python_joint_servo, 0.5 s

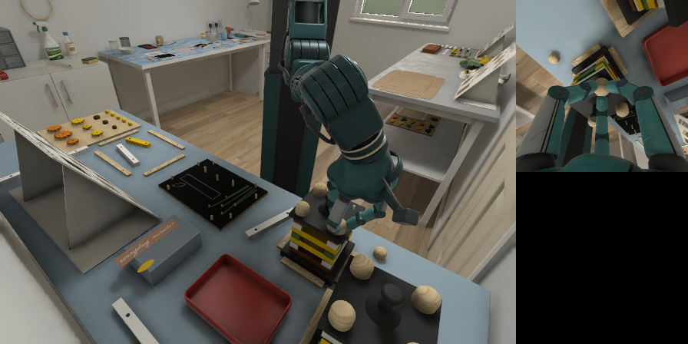R joints -11 37 68 38 -100 111, 538 155 161, -11 -5 -99, 2 -100 5, 17, tips 0 -17 153, 14 8 153, -15 9 154. Torso joints 799. Base. Camera 900 75 501, -80 -16 -58, -23 97 3
arm.servo_j([-0.194, 0.643, 1.183, 0.671, -1.749, 1.935])
arm.gripper.move(0.017)
arm.move_thumb(0.000, -0.017, 0.153)
arm.move_index(0.014, 0.008, 0.153)
arm.move_middle(-0.015, 0.009, 0.154)
torso.move(0.799)
base.move(0.000, 0.000, 0.000)

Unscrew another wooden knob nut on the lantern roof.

arm.servo_j([-0.188, 0.719, 1.053, 0.716, -1.893, 1.688])
arm.gripper.move(0.007)
arm.move_thumb(0.000, -0.012, 0.151)
arm.move_index(0.011, 0.006, 0.153)
arm.move_middle(-0.009, 0.005, 0.151)
